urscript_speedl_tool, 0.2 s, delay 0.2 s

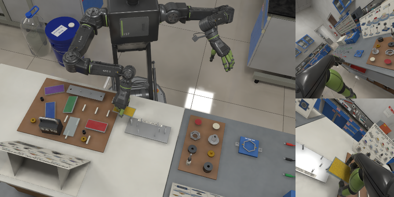R -99 1393 857, -1 100 0, -37 0 -93, 34, tips 15 14 113, 16 81 114, 6 45 63, -10 43 56, -22 42 51. L 400 1239 1055, 16 97 -20, -59 26 76, 96, tips 15 12 123, 21 -106 124, 4 -106 125, -13 -107 122, -28 -104 102. Base. Camera 1510, 1 83 56, 100 -2 0

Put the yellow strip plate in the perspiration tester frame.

speedl(in_tool([0.214, 0.019, -0.005, -0.01, -0.01, -0.12]), a=5) # right
rq_move(204) # right
set_thumb([0.000, 0.000, 0.000]) # right
set_index([0.000, 0.000, 0.000]) # right
set_middle([0.000, 0.000, 0.000]) # right
set_ring([0.000, 0.000, 0.000]) # right
set_little([0.000, 0.000, 0.000]) # right
speedl(in_tool([0.000, 0.000, 0.000, 0.00, 0.00, 0.00]), a=5) # left
rq_move(0) # left
set_thumb([0.000, 0.000, 0.000]) # left
set_index([0.000, 0.000, 0.000]) # left
set_middle([0.000, 0.000, 0.000]) # left
set_ring([0.000, 0.000, 0.000]) # left
set_little([0.000, 0.000, 0.000]) # left
set_base([0.000, 0.000, 0.00])
